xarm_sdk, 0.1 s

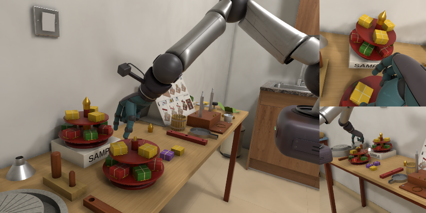R 550 260 159, 11 28 -95, 90 -43 -2, 40, tips 15 9 124, 15 85 126, 6 44 72, -10 41 63, -22 40 56. Base. Camera 136 725 395, 50 -83 -25, -84 -53 7
arm.set_servo_cartesian([550.2, 259.7, 158.7, -178.8, -17.6, 64.3])
arm.set_gripper_position(357)
arm.move_thumb(14.8, 8.8, 124.2)
arm.move_index(14.8, 84.5, 125.7)
arm.move_middle(6.4, 43.9, 72.0)
arm.move_ring(-9.9, 40.9, 62.6)
arm.move_little(-21.7, 39.7, 55.7)
base.move(0.0, 0.0, 0.0)

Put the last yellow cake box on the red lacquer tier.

arm.set_servo_cartesian([540.6, 216.5, 162.7, -177.5, -25.5, 73.3])
arm.set_gripper_position(350)
arm.move_thumb(15.1, 8.6, 124.2)
arm.move_index(15.4, 85.0, 125.5)
arm.move_middle(6.4, 43.9, 73.4)
arm.move_ring(-9.9, 41.0, 64.6)
arm.move_little(-21.0, 38.8, 58.0)
base.move(-0.1, 0.1, 0.0)
